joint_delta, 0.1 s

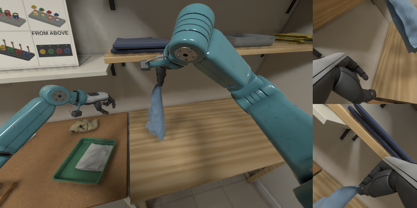R joints 92 28 -54 118 47 -111 66, 504 -108 449, 26 0 -97, 97 1 26, 0, tips 12 43 125, 16 52 126, 6 45 63. L joints 65 35 -45 89 73 -61 -13, 602 134 273, 17 -20 -97, -62 74 -26, 15, tips 15 -26 124, 15 -68 125, 6 -44 74. Torso joints 322. Base. Head -12 38. Camera 147 -18 631, 77 -16 -62, -21 -98 0

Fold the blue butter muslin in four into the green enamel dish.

Rt507532484i507466482m500500500 L500500500500500500500501t500500500i500500500m500500500 B500500500 E499500
